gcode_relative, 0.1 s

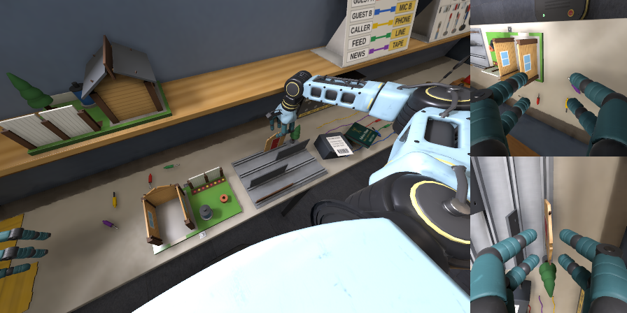R 478 -422 920, 9 0 -100, 100 -1 9, 26, tips 19 -21 131, 19 21 131, -19 20 131, -19 -20 131. L 345 365 1002, 0 -50 -87, 0 87 -50, 49, tips 18 33 131, 19 -33 131, -19 -33 131, -19 33 131. Base. Head -26 54. Camera 118 -32 1412, 52 -26 -81, -44 -90 0

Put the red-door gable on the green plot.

T1 G91 G1 X1.0 Y0.1 Z-6.5 A0.0 B0.0 C0.0 S20.7
T1 M100 (thumb) -1.0 4.1 0.0
T1 M100 (index) 0.0 -4.1 0.0
T1 M100 (middle) 0.0 -5.3 -0.1
T1 M100 (ring) 0.0 5.3 0.0
T2 G91 G1 X0.0 Y0.0 Z0.0 A0.0 B0.0 C0.0 S49.9
